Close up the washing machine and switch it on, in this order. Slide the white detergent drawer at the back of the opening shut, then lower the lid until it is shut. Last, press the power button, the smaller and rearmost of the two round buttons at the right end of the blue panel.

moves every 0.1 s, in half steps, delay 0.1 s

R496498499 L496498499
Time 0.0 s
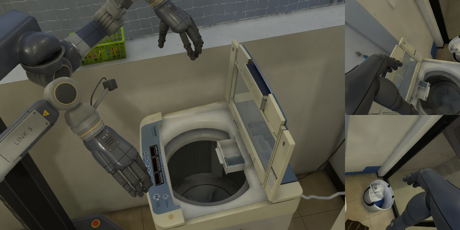C545 R460661363500600500582500443096t515488623i521606624m504606625r487607622l472604602e391625316 L490643458500600500418500557096t515512623i521394624m504394625r487393622l472396602e431645513

L496512499500498500500
L497534497500494498500
L499562498499490496500
L499584496499486496500e476562507
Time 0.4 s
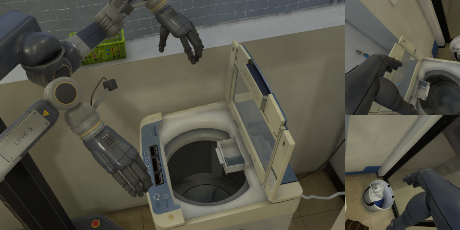C545 R460661363500600500582500443096t515488623i521606624m504606625r487607622l472604602e391625316 L491649458501600500416501554096t515512623i521394624m504394625r487393622l472396602e430648514

L499596496499484496500e470574505
L501602496499484496500e480598489
L501606496499482496500e484618472
L502606492499482494500e478620460
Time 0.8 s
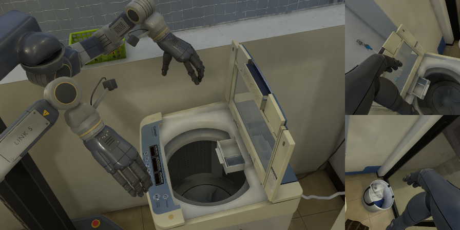C545 R460661363500600500582500443096t515488623i521606624m504606625r487607622l472604602e391625316 L492671457504600499410504543096t515512623i521394624m504394625r487393622l472396602e424666514

L500606492499484494500e472626444
L499606494499484494500e467630422
L499606496501482496500e457628404
L501606496501482496500e447616385
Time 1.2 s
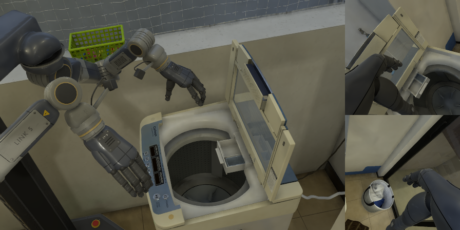C545 R460661363500600500582500443096t515488623i521606624m504606625r487607622l472604602e391625316 L493695456508600499405508531096t515512623i521394624m504394625r487393622l472396602e418694501

L501606494499482494500e438602369
L501606494499482494500e432586359
L501606494501482494500e431562355
L501608494501482496500e433536363
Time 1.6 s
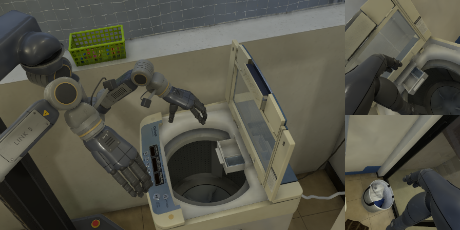C545 R460661363500600500582500443096t515488623i521606624m504606625r487607622l472604602e391625316 L494719455512599499402512517096t515512623i521394624m504394625r487393622l472396602e404717473

L499608496499482496500e437518383
L499610498499482494500
L500608498501482494500
L503606497501482496500
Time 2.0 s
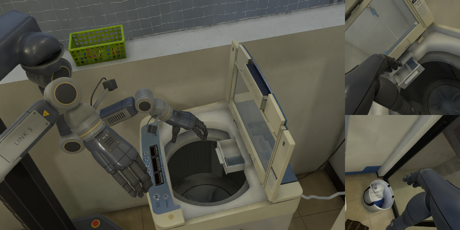C545 R460661363500600500582500443096t515488623i521606624m504606625r487607622l472604602e392625317 L494743454515599501401515504096t515512623i521394624m504394625r487393622l472396602e390722447

L503606497499482494500
L501608494499482494500
L505606495499482494500
L511600496499484494500
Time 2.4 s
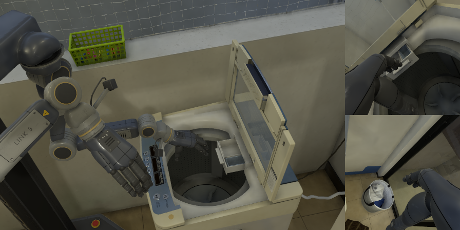C545 R460661363500600500582500443096t515488623i521606624m504606625r487607622l472604602e392625317 L496770452518598503402519489096t515512623i521394624m504394625r487393622l472396602e384721438

L524576502499488496500
L543544508499492498500
L555518513
L557504513
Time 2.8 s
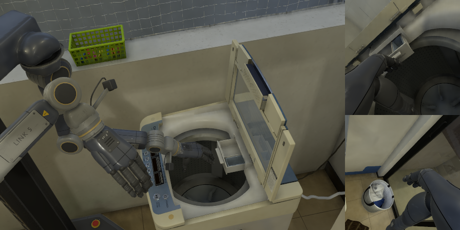C545 R460661363500600500582500443096t515488623i521606624m504606625r487607622l472604602e391625317 L505782454520598504404520483096t515512623i521394624m504394625r487393622l472396602e392722451

L555498511
L553496510
L551498510
L547498509
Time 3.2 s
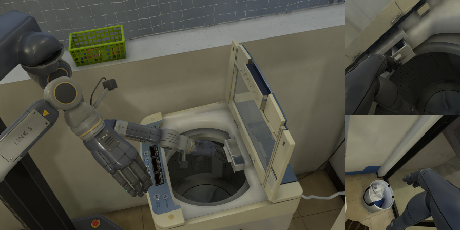C545 R460661363500600500582500443096t515488623i521606624m504606625r487607622l472604602e392625317 L516782456520598504404521483096t515512623i521394624m504395625r487393622l472396602e403721460

L537498507m500499500
L527498506
L523498505
L523498505m500496499
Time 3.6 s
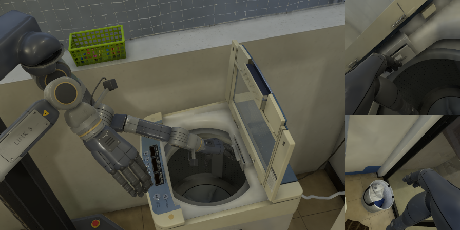C545 R460661363500600500582500443096t515488623i521606624m504606625r487607622l472604602e392625317 L524782457521598504404521483096t515512623i521394624m504400626r487395622l472396602e414717465

L521502505m500492498
Lm500489498r500497499
L511504505500500502500i500497499m500485498r500495499
R505502503 Li500496499m500483498r500493498
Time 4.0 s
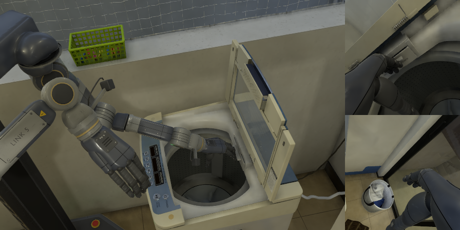C545 R459661363500600500582500443096t515488623i521606624m504606625r487607622l472604602e391625317 L525782457522598504404522482096t515512623i521397625m504403626r488397623l472396602e416717465

L511502505m500482497
Li500495498m499481496r500492498
L500500502i500495498m499480495
L480494497t500498501i500496499r500493497l500501501
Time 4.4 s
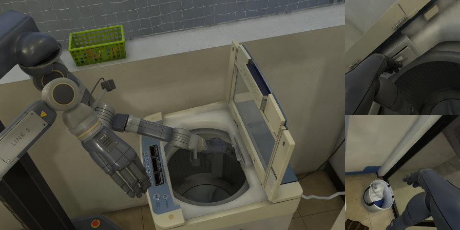C545 R460661363500600500582500443096t515488623i521606624m504606625r487607622l472604602e392625317 L525782457522597505404522481096t515512623i521396625m504400627r488396623l472396602e415717465

L476470490500504502500i500499500m500484495
L484436482501504496500t500499500i500501500m500491497r500502500l500501500
L495412476499504494500t500495501i500503501m500505501r500507501l500502501
L504400474500506492500t500485503i500507502m500515503r500509502l500503502
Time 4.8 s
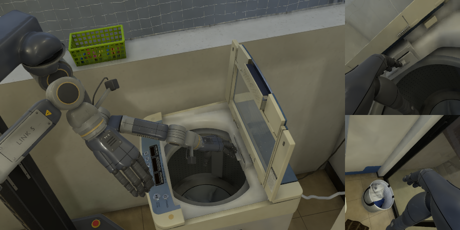C545 R461661363500600500582500443096t515488623i521606624m504606625r487607622l472604602e392625316 L523770454524597504404524484096t515510623i521398625m504384623r488393621l472398603e408719463

L510398474500506492500t500496501i500502500r500506501l500501501e509494512
L516402475502504492500i500501499m500508501r500504500e519492517
R502500500 L520402476502504490500t500504498m500506500r500503500l500503501e527490517
L518400475500506490500t500500499m500506500r500503500e531488517
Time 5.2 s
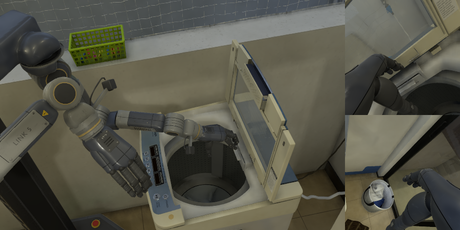C545 R460661363500600500582500443096t515488623i521606624m504606625r487607622l472604602e391625316 L526751449530595504406530487088t515505625i521405627m504398625r488400621l472399604e409718465

L516400475500506490500t500497500i500496498m500505500r500503500l500502501e535486518
L516400475500504490500t500497500i500496498m500504500r500504500l500502501
L516400475500504490500t500495501i500494499m500502501
R494498499 L516400475500504490500t500484501i501500500m500504500l500502501
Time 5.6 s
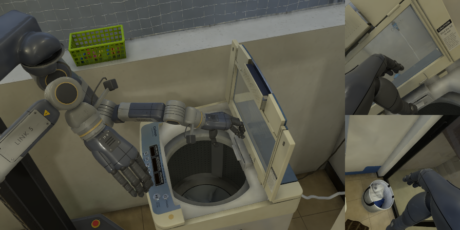C545 R460661363500600500582500443096t515488623i521606624m504606625r487607622l472604602e392625317 L531726443538592503408538491082t515501625i521404627m504405625r488405621l472403606e419715469

L516400475500506490500t500496500i500500498m500504500r500504500l500504502
L516400475502506490500t500503500i500504500m501500500r500502500l500502501e557466519
L516400475502504492500t500496500m500503500r500504500l501504501e561460518
L516400475500504492500t500499499i500500499m500505500r500504500l500502501e561460510
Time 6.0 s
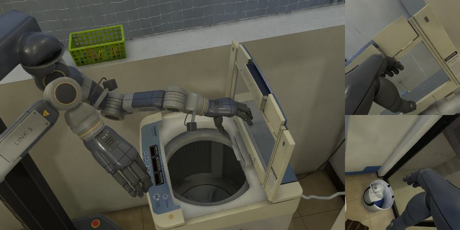C545 R460661363500600500582500443096t515488623i521606624m504606625r487607622l472604602e391625316 L535707438544590503410544495076t515497625i521405626m504407625r488407621l472406608e427710472

L516400475500506490500t500500499i500508499r500505500l500504502e558458505
L518400475500506490500t500500499i500508499m500505500r500504500l500504501e557454503
L531412481500504490500t500497500i500499500m500501500r500503500e558450499
L552428489502502492500t500486500i500502501m500504500r500504500l500503500e556446497
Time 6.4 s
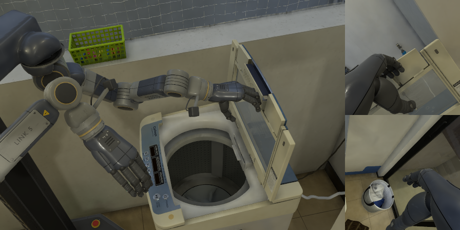C545 R460661363500600500582500443096t515488623i521606624m504606625r487607622l472604602e391625316 L540685432550587501413550498066t515494624i521413625m504413625r488413621l472412609e440700473

L570456498501502494500t500497500i500504500m500504500r500504500l500503500e549450493
L580488508t500499500i500504500m500504500r500504500l500504500
L571518514t500498500i500498500m500501500l500502500
L551538512t500489499i500501500m500502500
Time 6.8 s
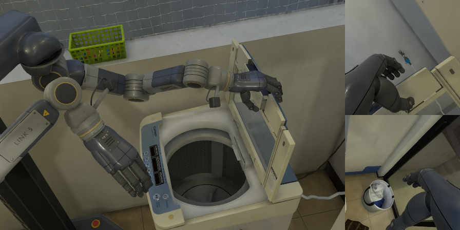C545 R460661363500600500582500443096t515488623i521606624m504606625r487607622l472604602e391625316 L557679433552585501415552499057t515488624i521415626m504417625r488418621l472416609e451690472

L523544505t500501500m500501500
L500538502
L492524500i500503499
L494510501i500503500
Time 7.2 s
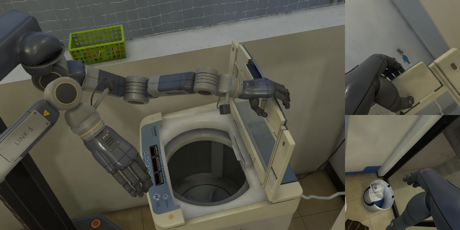C545 R460661363500600500582500443096t515488623i521606624m504606625r487607622l472604602e391625316 L561687434552585501415553499055t515487624i521416626m504418625r488418621l472416609e451691470

hold
hold
hold
hold
